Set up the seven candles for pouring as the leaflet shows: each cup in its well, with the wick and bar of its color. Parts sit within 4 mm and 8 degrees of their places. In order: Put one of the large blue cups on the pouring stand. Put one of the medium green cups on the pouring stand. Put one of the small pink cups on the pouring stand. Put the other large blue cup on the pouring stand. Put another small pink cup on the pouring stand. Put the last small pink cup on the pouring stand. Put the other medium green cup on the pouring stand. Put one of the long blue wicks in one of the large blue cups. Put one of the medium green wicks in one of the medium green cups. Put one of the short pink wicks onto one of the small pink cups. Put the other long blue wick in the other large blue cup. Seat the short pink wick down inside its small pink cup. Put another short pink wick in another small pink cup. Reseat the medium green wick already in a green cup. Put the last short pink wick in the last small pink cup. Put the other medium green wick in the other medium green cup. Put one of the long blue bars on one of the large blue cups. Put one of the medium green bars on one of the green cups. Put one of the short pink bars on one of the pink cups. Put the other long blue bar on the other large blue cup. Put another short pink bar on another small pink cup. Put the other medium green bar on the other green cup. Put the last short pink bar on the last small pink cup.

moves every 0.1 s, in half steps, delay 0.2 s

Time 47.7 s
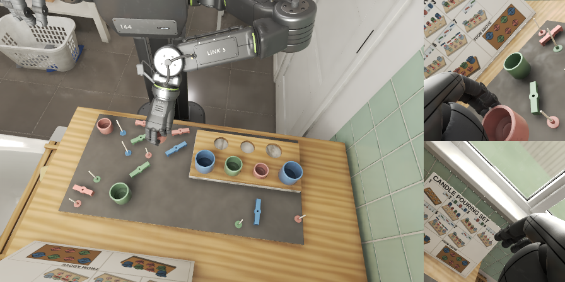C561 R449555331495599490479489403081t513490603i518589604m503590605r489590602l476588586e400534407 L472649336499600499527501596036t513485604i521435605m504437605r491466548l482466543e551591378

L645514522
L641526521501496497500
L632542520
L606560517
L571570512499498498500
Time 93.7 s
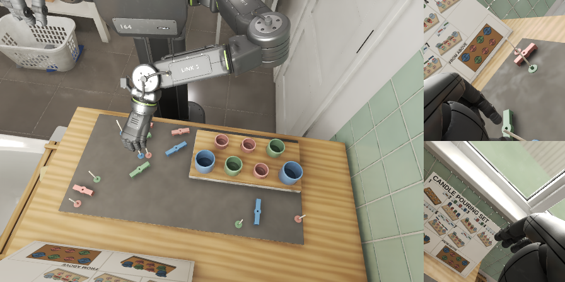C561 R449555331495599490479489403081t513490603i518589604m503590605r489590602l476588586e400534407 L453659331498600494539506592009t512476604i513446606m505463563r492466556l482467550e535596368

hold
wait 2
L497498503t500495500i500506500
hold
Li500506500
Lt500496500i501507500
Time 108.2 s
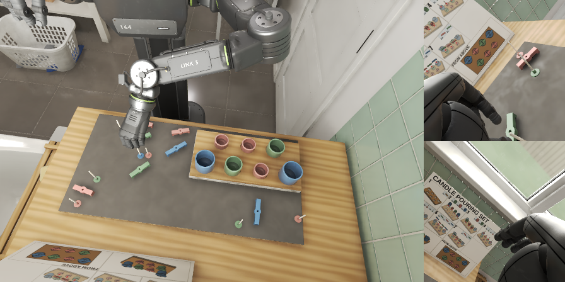C561 R449555331495599490479489403081t513490603i518589604m503590605r489590602l476588586e400535407 L452655331498600494539506592008t512476605i513446605m505464562r492467555l482467550e535593368

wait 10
L498488501
L498480501
L498490501
L499506503
L499514503
hold
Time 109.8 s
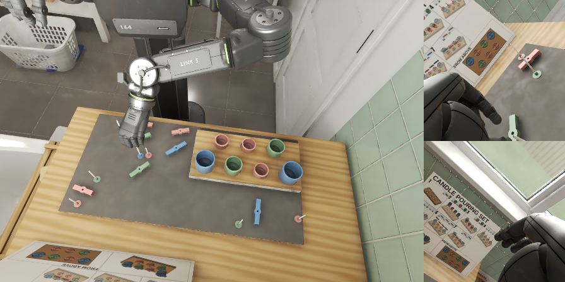C561 R449555331495599490479489403081t513490603i518589604m503590605r489590602l476588586e400535407 L452653331498600494539506592008t512476605i513446605m505464562r492467555l482467550e535592369

hold
hold
hold
L501512504501500502500
L501526504
L501534504e499518496
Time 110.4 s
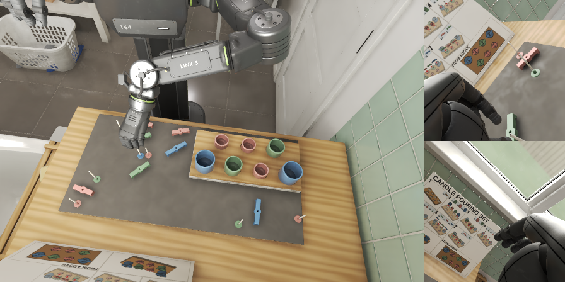C561 R449555331495599490479489403081t513490603i518589604m503590605r489590602l476588586e400535407 L452655331498600494539506592008t512476605i513446605m505464562r492467555l482467550e535593368

L501532502
L499522503
hold
hold
hold
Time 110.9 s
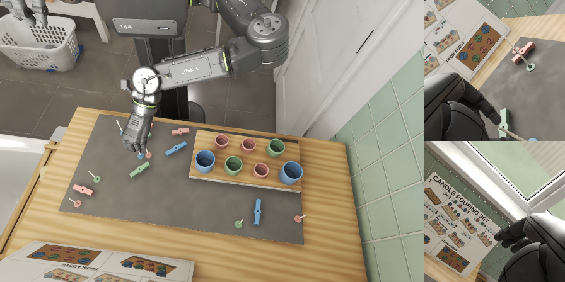C561 R449555331495599490479489403081t513490603i518589604m503590605r489590602l476588586e400534407 L453660331497600494539506592008t512476605i513446605m505464562r492467555l482467550e535596368

hold
Lt500497500i500502500
Lt500495500i500504500
Lt500495500
Lt500495500i500504500
Lt500495500i500504500
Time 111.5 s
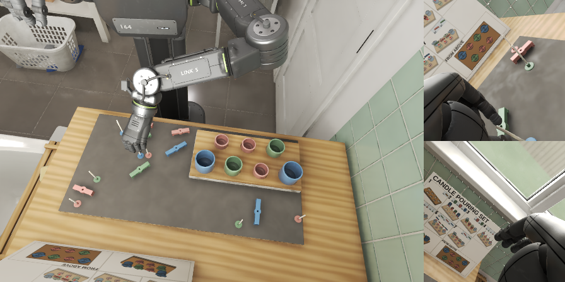C561 R449555331495599490479489403081t513490603i518589604m503590605r489590602l476588586e400534407 L452661331497600494539506592004t513473605i513448605m505464562r492467555l482467550e535597368

Lt500495500i500504500
Lt500495500i501505500
Lt500495500i501505500
Lt500498499i500502499
Lt500497499i500502499l501500499
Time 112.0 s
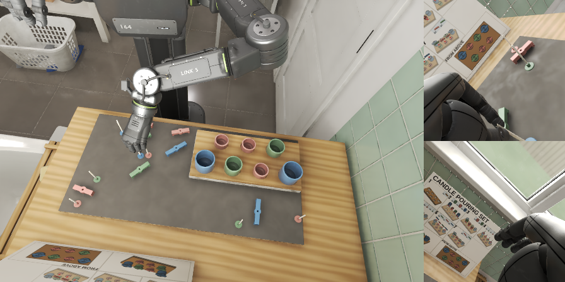C561 R449555331495599490479489403081t513490603i518589604m503590605r489590602l476588586e400534407 L452661331497600494539506592000t513467605i514453606m505464562r492467555l482467550e535597368

Lt500497499i500502499m500500499r500499499
hold
Ll500500499
hold
Lm500500499
Lt500499500i500502500
Lt501504500i500497500m500500501l500500501
Lt500509500i499493500r500501501
Lt500511500i499491500
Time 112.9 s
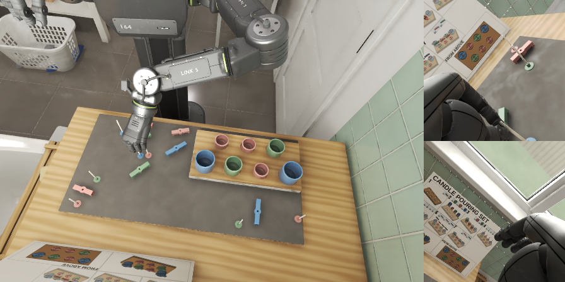C561 R449555331495599490479489403081t513490603i518589604m503590605r489590602l476588586e400534407 L452661331497600494539506592000t512465605i514455606m505464560r492466554l482467549e535597368

Lt500508500l500500501
Lm500500501
hold
hold
hold
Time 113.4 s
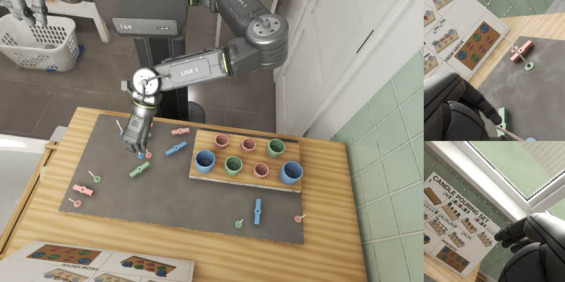C561 R449555331495599490479489403081t513490603i518589604m503590605r489590602l476588586e400534407 L452661331497600494539506592008t513476605i513446606m505464563r492467555l482467550e535597368

hold
L501492502
L499480503
L499470503
L499464503
L499468503
L499478503
hold
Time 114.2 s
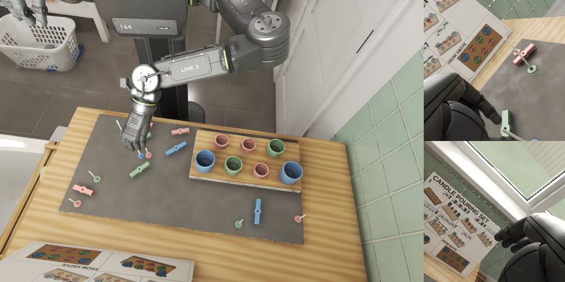C561 R449555331495599490479489403081t513490603i518589604m503590605r489590602l476588586e400534407 L452658331497600494539506592008t513476605i513446606m505464563r492467555l482467550e535595368

hold
hold
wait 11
L500512500
L500526500497500499500
L500534500
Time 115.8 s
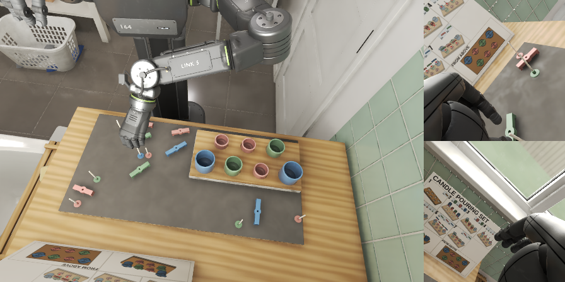C561 R449555331495599490479489403081t513490603i518589604m503590605r489590602l476588586e400534407 L452655331497600494539506592008t513476605i513446606m505464563r492467555l482467550e535593368

L499532503
L499522503e497510497
hold
hold
hold
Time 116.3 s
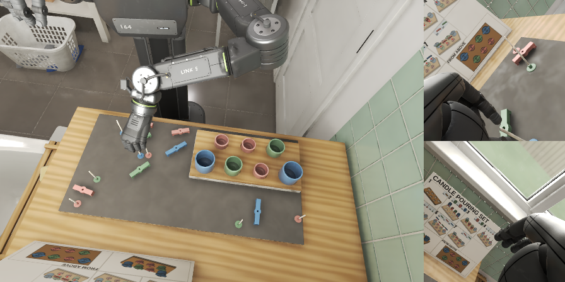C561 R449555331495599490479489403081t513490603i518589604m503590605r489590602l476588586e400534407 L452660331498600494539507592008t513476605i513446606m505464563r492467555l482467550e535597368

hold
Lt500494500i501507500
hold
Lt500494500i501507500
Lt500495500i501507499
Lt500495500i501506499
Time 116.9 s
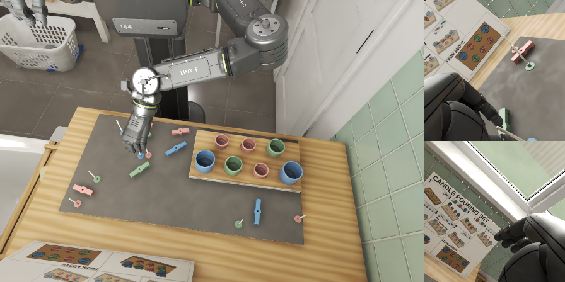C561 R449555331495599490479489403081t513490603i518589604m503590605r489590602l476588586e400534407 L452661331498600493539507592002t513472605i513450606m505464563r492467555l482467550e535597367

Lt500495500i500504499
Lt500498499i500502499m500500499
Lr500499499l500500499
Lm500500498
hold
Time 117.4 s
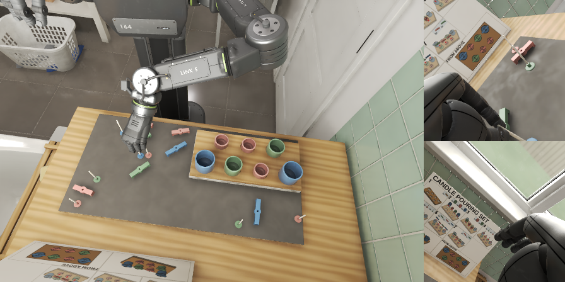C561 R449555331495599490479489403081t513490603i518589604m503590605r489590602l476588586e400534407 L452661331498600493539507592000t512467605i514456606m505464563r492467555l482467550e535597368

hold
Li500501500
Lt500499500
Lt500501500i500499500
Lt500502500
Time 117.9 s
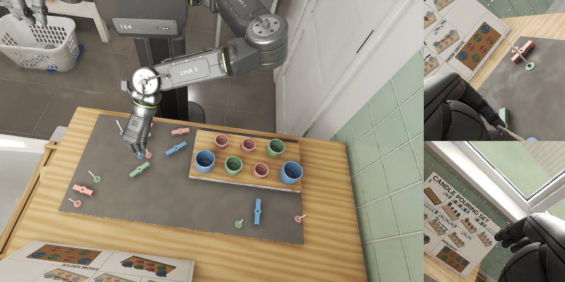C561 R449555331495599490479489403081t513490603i518589604m503590605r489590602l476588586e400534407 L452661331498600493539507592000t512468604i514455605m505464561r492466554l482467549e535597368

Lt500503500i500498500
Lt500503500i499496500m500500501
Lt500503500i499494500r500500501
Ll500500501
Lm500500501
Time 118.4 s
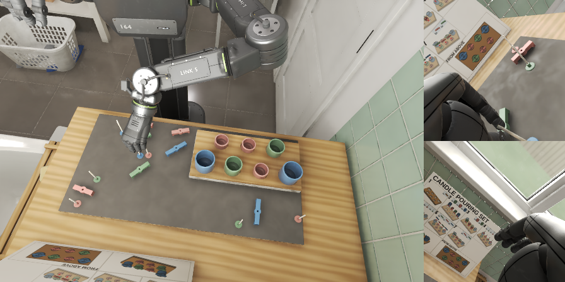C561 R449555331495599490479489403081t513490603i518589604m503590605r489590602l476588586e400534407 L452661331498600493539507592000t512471605i514453605m505464561r492466554l482467549e535597368

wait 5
L497498503
hold
hold
hold
hold
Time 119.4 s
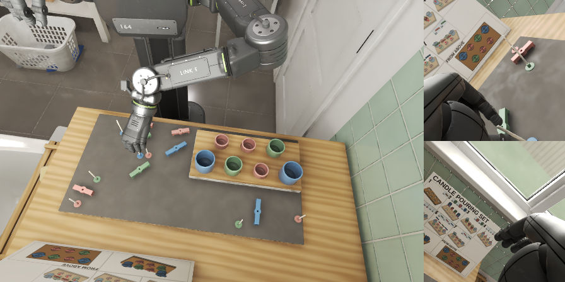C561 R449555331495599490479489403081t513490603i518589604m503590605r489590602l476588586e400534407 L452661331498600493539507592003t512472604i513449605m505464562r492466555l482467550e534597367

Lt500495500i500505500
hold
Lt501495500i501505500
Lt501495500i501506500
Lt500495500
Lt500499499i500502499
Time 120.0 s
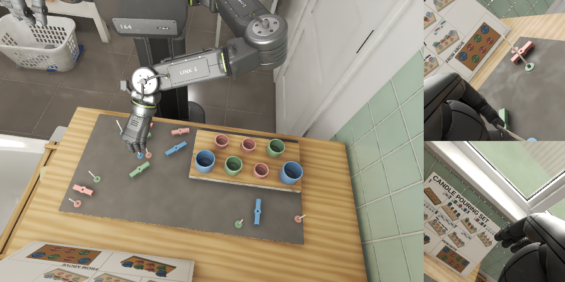C561 R449555331495599490479489403081t513490603i518589604m503590605r489590602l476588586e400534407 L452661331498600493539507592000t513468605i514454606m505464562r492466555l482467550e534597367

Lt500497499i500503499m500500499r500500499l500500499
hold
Lm500500498
hold
Ll501500499
Lt500501500i500499500
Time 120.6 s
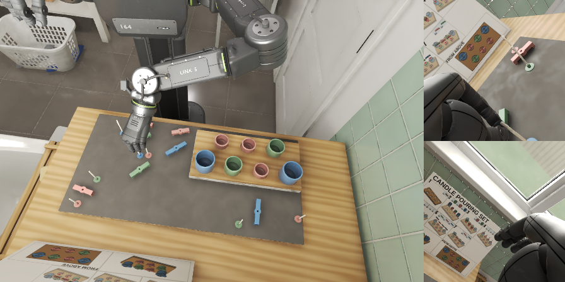C561 R449555331495599490479489403081t513490603i518589604m503590605r489590602l476588586e400534407 L452661331498600493539507592000t513465604i514457605m505464561r492466554l482467549e534597367

Lt500505500i499495500m500500501r500500501l500500501
Lt500509500i499491500m500500502
hold
hold
hold
hold
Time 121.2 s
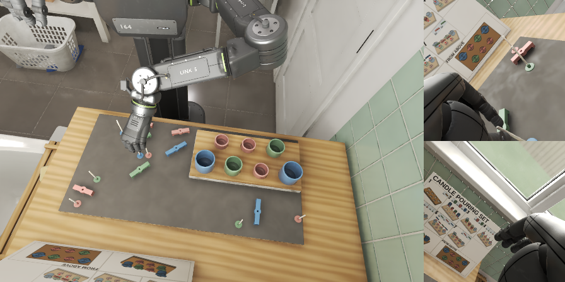C561 R449555331495599490479489403081t513490603i518589604m503590605r489590602l476588586e400534407 L452661331498600493539507592003t513472604i513450605m506464562r492466555l482467550e534597367

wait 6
L499500503
L497500503
hold
hold
hold
Lt500497500i500503500
Lt500495500i500505500
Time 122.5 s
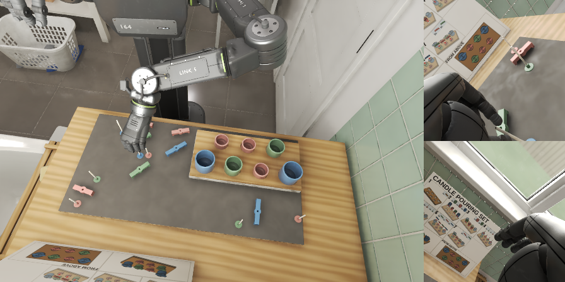C561 R449555331495599490479489403081t513490603i518589604m503590605r489590602l476588586e400534407 L452661331498600493539507592005t513474604i513448605m506464562r492466555l482467550e534597367

Lt500495500
Lt500495500i501505500
Lt500496500i501505500
Lt500496500i501505500
Lt500499499i500503499
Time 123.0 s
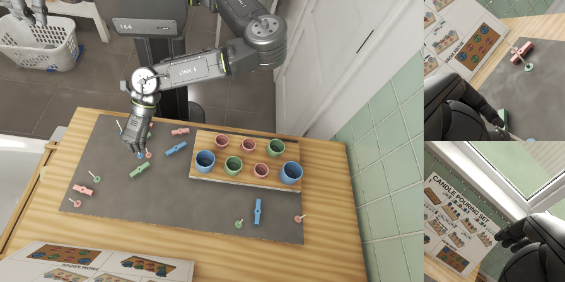C561 R449555331495599490479489403081t513490603i518589604m503590605r489590602l476588586e400534407 L452661331498600493539507592000t513468605i514453606m506464562r492466555l482467550e534597367

Lt500499499m500500499r500500499l500500499
Li500501499
hold
Lm500500499
hold
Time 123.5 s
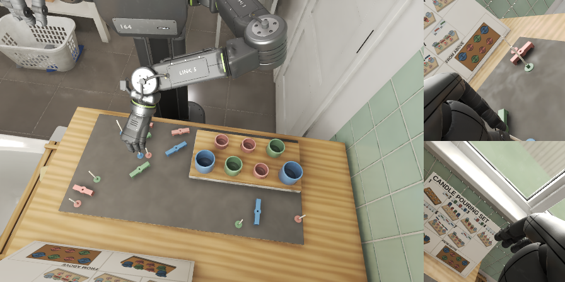C561 R449555331495599490479489403081t513490603i518589604m503590605r489590602l476588586e400534407 L452661331498600493539507592000t512470605i514457605m506463561r492466554l482467549e534597367

hold
L499470503
L501440502
L509400501e516442518
L523380499e528428529
L553382494500498500500
L586398486500496500500
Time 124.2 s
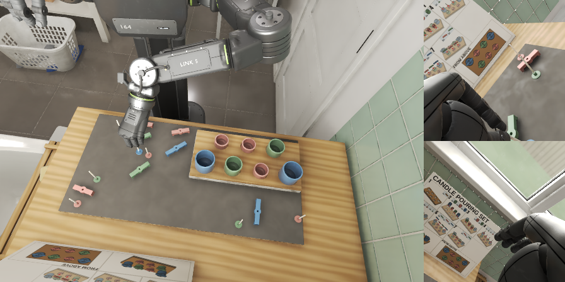C561 R449555331495599490479489403081t513490603i518589604m503590605r489590602l476588586e400534407 L452652331498600493539507592000t512470605i514457605m506464561r492466554l482467549e535593368

L616428481502494499500
L635452477502492499500
L645476476502492499500e597512575
L647490475500492500500e591518578
L648504477500492500500e583524579
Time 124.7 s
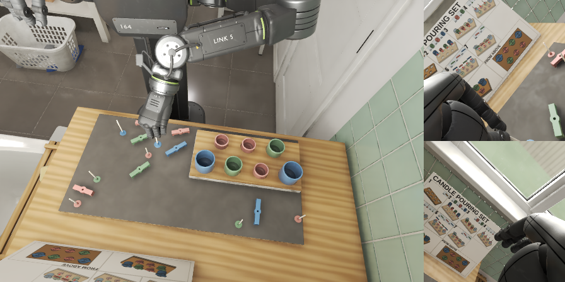C561 R449555331495599490479489403081t513490603i518589604m503590605r489590602l476588586e400534407 L471635328498600494536507593000t512470605i514457605m506464561r492466554l482467549e549584379

L640516478500492500500
L610534483
L574546489
L539540496
L516524499
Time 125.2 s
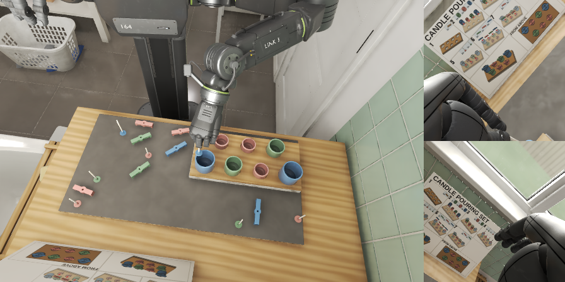C561 R449555331495599490479489403081t513490603i518589604m503590605r489590602l476588586e400534407 L498638323497600494532507595000t512470605i514458605m506464561r492466554l482467549e566589394

hold
hold
hold
hold
L496516501
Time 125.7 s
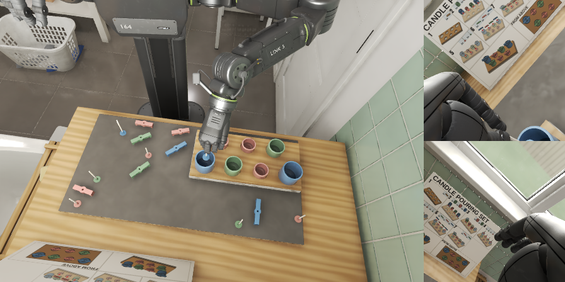C561 R449555331495599490479489403081t513490603i518589604m503590605r489590602l476588586e400534407 L502642322497600494532507595000t512470605i514458605m506464561r492466554l482467549e568593396

L494536502
L492552502
L494556502
L497554503
L497548503
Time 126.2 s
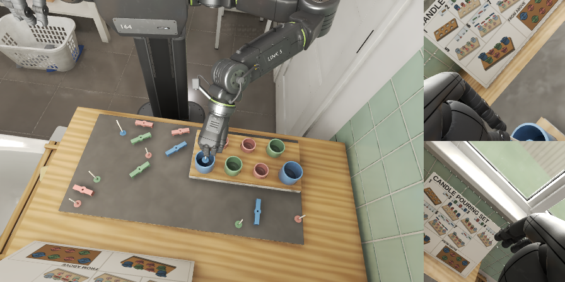C561 R449555331495599490479489403081t513490603i518589604m503590605r489590602l476588586e400534407 L502647322498600494531507595000t512470605i514458605m506464561r492466554l482467549e568594395

L497536503e495512491
L497526503e496506493
hold
hold
hold
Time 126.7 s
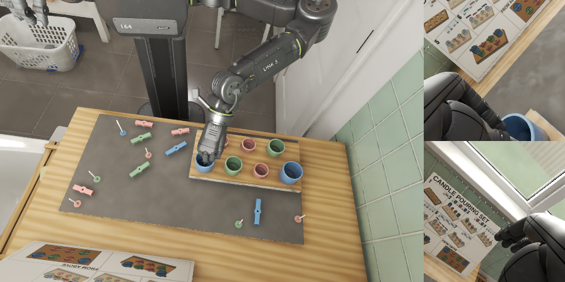C561 R449555331495599490479489403081t513490603i518589604m503590605r489590602l476588586e400534407 L501656322498600494531507595000t512469605i514458605m506464561r492466554l482467549e567598394

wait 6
Lt501498499i500499500
Lt500501500i500499500
hold
Lt500502500i500497501
L496496501t500502500i499496501
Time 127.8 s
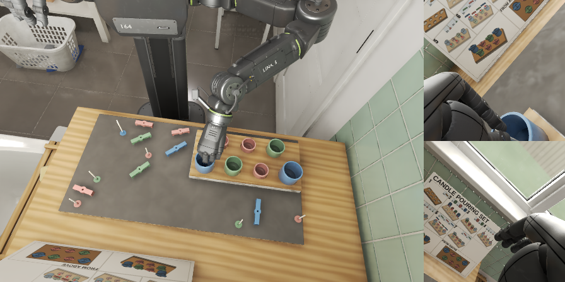C561 R449555331495599490479489403081t513490603i518589604m503590605r489590602l476588586e400534407 L501656322498600494531507595000t512471605i514459605m506464561r492466554l482467549e567598394

Lt500502500i499495501
L496494501t500507500i498488500m500500501
L499492503i498487501r500500501l500500501
L501474502t501503500i499491500
L503454497t501499500i500496499m500500501
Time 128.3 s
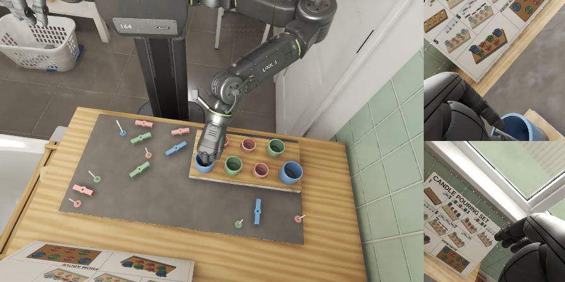C561 R449555331495599490479489403081t513490603i518589604m503590605r489590602l476588586e400534407 L501656322498600494531507595005t512476605i513452606m506464561r492466554l482467549e567598394

L514434477500498500500
L527428452
L543442424500496500500
L556464405499494498500l501500500e477488472
L563490394499492498500e469496461
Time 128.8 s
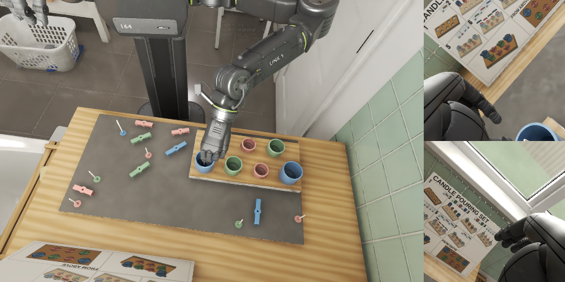C561 R449555331495599490479489403081t513490603i518589604m503590605r489590602l476588586e400534407 L504646318497600494531507595009t513476605i513445605m506463562r492466555l482467550e567595394

L567508391499492498500e466504458
L567520391497492499500e459512450
L565528392497492499500e454522447
L563538394497492499500
L558548404497492499500
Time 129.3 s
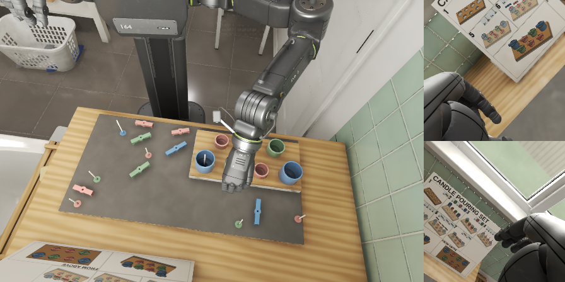C561 R449555331495599490479489403081t513490603i518589604m503590605r489590602l476588586e400534407 L517646297498600495526505596009t513476605i513445605m506463562r492466555l482467550e562594387

L543556430
L527560458
L513544481
L505526494
hold
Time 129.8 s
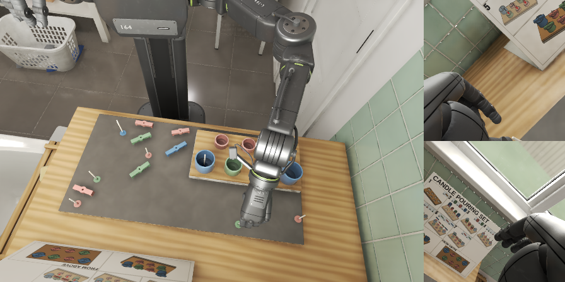C561 R449555331495599490479489403081t513490603i518589604m503590605r489590602l476588586e400534407 L526655281498600495523506597009t513476605i513445605m506463562r492466555l482467550e553601378

hold
hold
hold
L497512503
L497526503
L497534503
